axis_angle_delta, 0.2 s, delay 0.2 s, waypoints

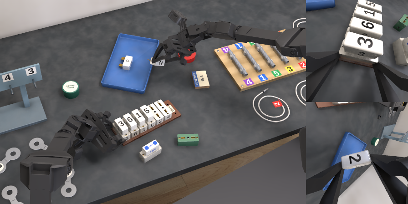R 598 -165 120, 37 63 -68, -17 77 62, 49. L 473 57 19, 4 -69 -72, -100 -5 0, 65. Camera -353 466 1309, 53 -34 -78, -51 -86 3

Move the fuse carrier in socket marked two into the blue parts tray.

right position: 2.7 -1.0 -1.5; rotation: -0.43 -0.75 0.50 20.3; gripper: 3.9
left rotation: 0.51 0.06 -0.86 0.6; gripper: 5.9
